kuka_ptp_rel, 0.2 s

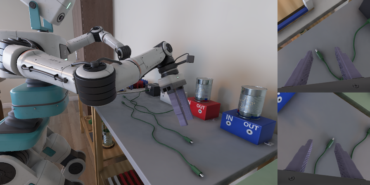R joints 75 46 -63 89 -129 105 -96, 578 -379 71, 26 -37 -89, -79 -61 2, 56. L joints 119 15 -122 96 -79 87 -37, 481 166 71, 14 42 -90, 95 -30 0, 56. Torso joints 252. Base. Camera 261 -803 295, 29 92 -25, 95 -30 2

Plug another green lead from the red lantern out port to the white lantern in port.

R: PTP_REL {A1 0.35, A2 1.28, A3 -1.20, A4 -0.40, A5 1.03, A6 0.28, A7 5.16}
L: PTP_REL {A1 -0.69, A2 -1.20, A3 -0.07, A4 -1.06, A5 2.21, A6 1.20, A7 5.83}
SET_torso({t1 -1.5})
